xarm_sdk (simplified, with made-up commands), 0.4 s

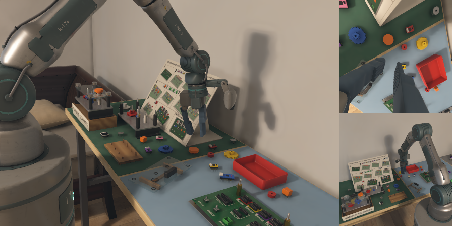R 575 232 915, 15 -5 -99, 93 -34 16, 26. Base. Camera 355 -786 1363, 10 93 -35, 100 -9 5
arm.set_servo_cartesian([574.8, 231.8, 915.3, 171.0, 0.0, 69.7])
arm.set_gripper_position(249)
base.move(0.0, 0.0, 0.0)

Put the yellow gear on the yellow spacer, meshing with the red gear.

arm.set_servo_cartesian([686.7, 254.8, 891.8, 171.1, -0.1, 62.4])
